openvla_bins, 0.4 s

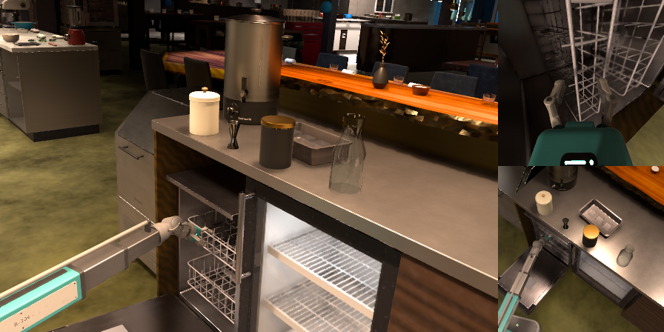R -172 297 1905, 62 35 70, -45 89 -5, 48. Camera 1298, 5 -94 -34

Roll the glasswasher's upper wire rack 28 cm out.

142 135 144 116 122 142 175
